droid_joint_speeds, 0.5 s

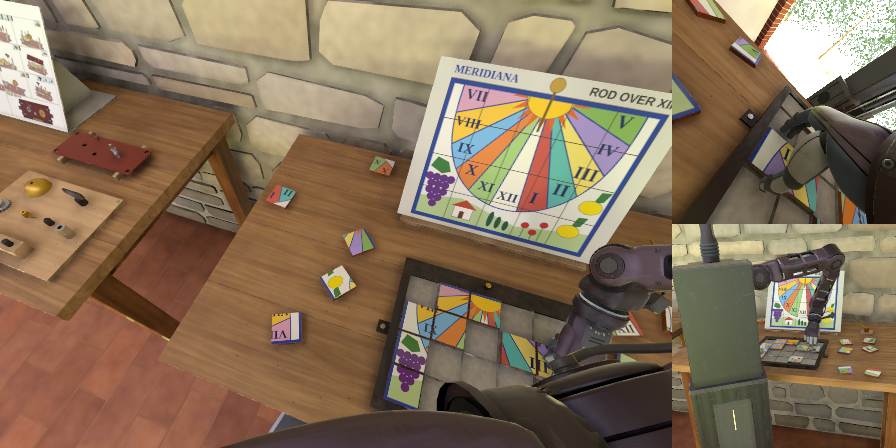R joints -8 102 -51 110 115 -60 -156, 140 -405 870, 2 5 -100, -87 50 1, 64, tips 13 1 104, 20 78 105, 5 78 105, -9 33 52, -18 33 47. Torso joints 723. Base. Camera 120 -17 1432, 55 -10 -83, -19 -98 0

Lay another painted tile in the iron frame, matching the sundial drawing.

[0.03, 0.09, -0.03, 0.05, 0.08, 0.00, -0.05, 0.20, 0.000, 0.000, 0.000, 0.000, 0.000, 0.000, 0.000, 0.000, 0.000, 0.000, 0.003, 0.002, -0.001, 0.000, 0.002, 0.000, 0.000, 0.000, 0.000]
